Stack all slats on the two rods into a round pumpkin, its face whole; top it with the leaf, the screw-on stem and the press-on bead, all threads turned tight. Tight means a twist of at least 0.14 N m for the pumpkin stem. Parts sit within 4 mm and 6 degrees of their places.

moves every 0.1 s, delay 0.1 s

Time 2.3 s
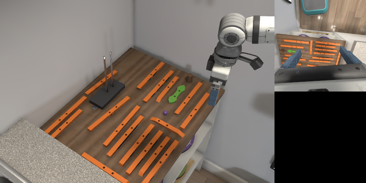C546 R564686427500600500459500409110e653618403

hold
B502500500
B508500499
B517500497
B525500495
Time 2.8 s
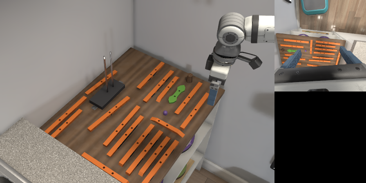C546 R562686428499600500459500409110e652618403

B533500492
B539499489
B544499487
B548499487
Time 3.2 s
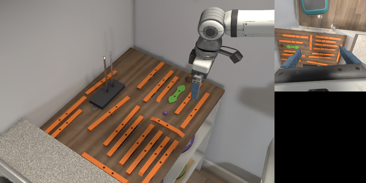C546 R549686436500600500458500409110e640618409

B551499487
B552499487
B550499487
B548498488
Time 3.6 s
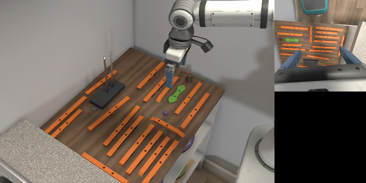C546 R531686447500600500456500410110e622618418

B544498490
B538498492
B531498495
B524497498
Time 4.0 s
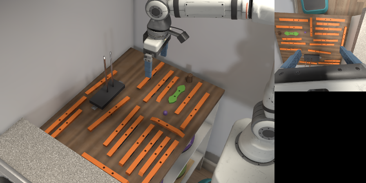C546 R516686458500600500453500412110e605618427

B515497502
B507497503
hold
hold
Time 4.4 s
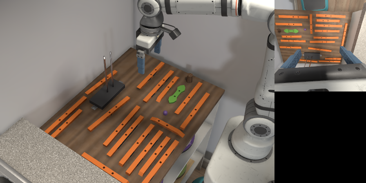C546 R512686461500600500452500412110e599618430

hold
hold
hold
R491511501500500500460 B500500500
R480523502500502500460
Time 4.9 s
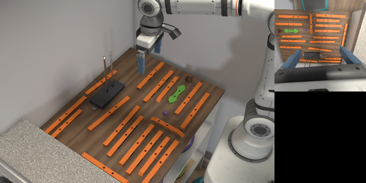C546 R512686462500600500452500412110e599618430

R472534503500506500460
R469540502500511500500
R469543502499516501460
R467544502499521501460
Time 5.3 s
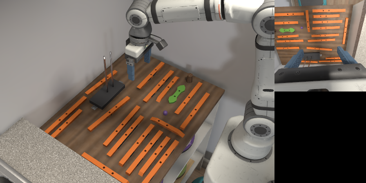C546 R502699462500600500445500416091e588620433

R465542503499524501460
R463540503500524501460
R461539503500524502464
R461538503500524502500
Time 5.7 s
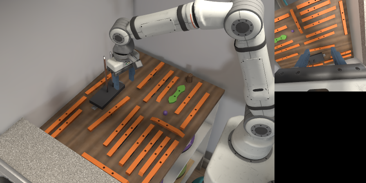C546 R487716463499600499421499438055e571625438

R460536504500524502500
R458535504500524501500
R457535504500525501500
R458535504500525502500
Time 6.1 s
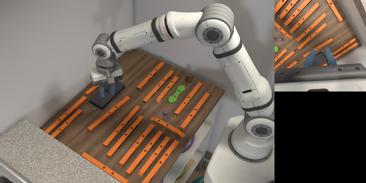C546 R470732465497600499405497469028e553635442

R458534505500524502500
R458533505500524502500
R457534505500524502500
R458535505501524502500
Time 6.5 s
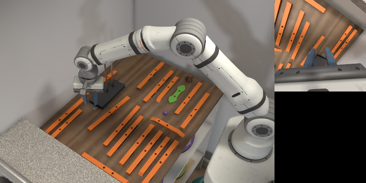C546 R455745466496600500400496500028e537650445

R458535505501524502500
R459536504501524502500
R461536505500522501500
R464536505500518501500
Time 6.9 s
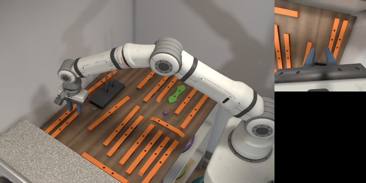C546 R435762468495600503408494538028e523670446

R470534504501512501500
R477531503501507501500
R485524502
R491519502
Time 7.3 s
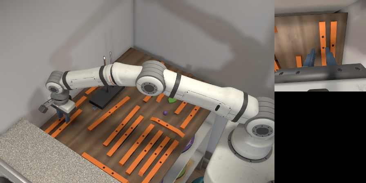C546 R423775469495600504417494555028e513694447

R496510501
R499504500
hold
hold
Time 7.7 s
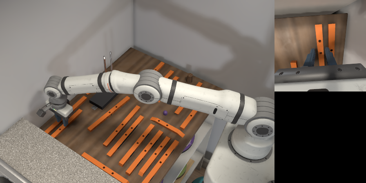C546 R420782470494600504417493556028e512702447

R499509501
R499518502
R499521502
R499515501
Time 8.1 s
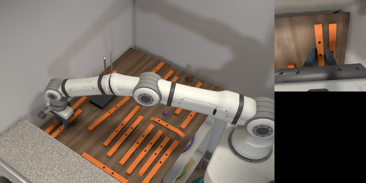C546 R420787470495600504417493556028e511705448

R500509500
R500504500500500501484
R500502500
R500501500
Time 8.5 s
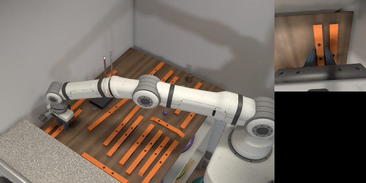C546 R419790470494600504417493556021e511709448

hold
hold
hold
R502486500500499500490
R505471501500496499500
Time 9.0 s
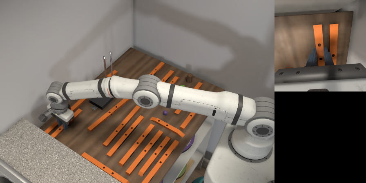C546 R419790470494600504417493556019e511709448

R511458504500484499500
R518458507499472498500
R521461510499463498500
R521466511499459497500
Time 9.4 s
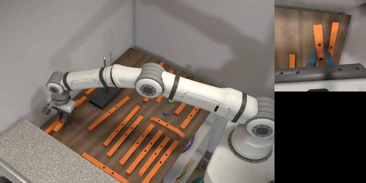C546 R423776472494600502407494537019e514693449

R521470511500458497500
R521472512500458497500
R522472513500458497500
R522472513501458498500
